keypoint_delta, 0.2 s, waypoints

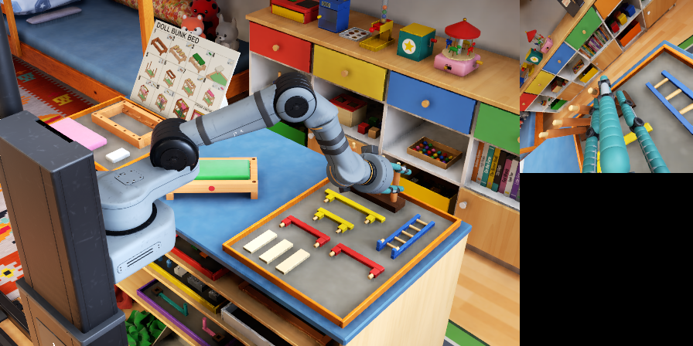R 384 1003 1490, 60 50 63, 72 0 -69, 41. Base. Camera 1106, 0 55 83, 100 -1 0

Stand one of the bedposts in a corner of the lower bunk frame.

R500500500518501483483500517 B500500500
